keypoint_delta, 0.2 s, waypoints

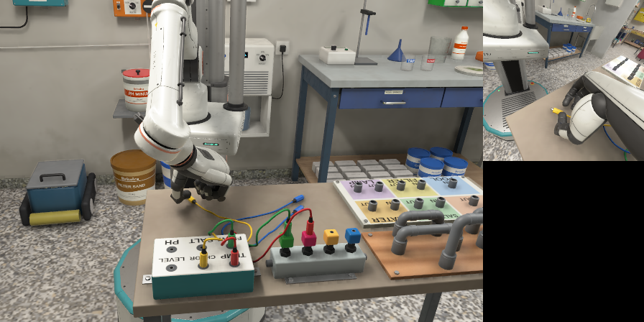R -101 529 885, -22 94 27, 78 0 63, 7, tips 24 47 154, 25 87 157, 9 62 105, -14 57 93, -30 55 85. Base. Camera 547, 1 43 90, 100 -3 0

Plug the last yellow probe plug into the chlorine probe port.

R496514504503500503496500498t500500500i500499500m500500500r500500500l501501499
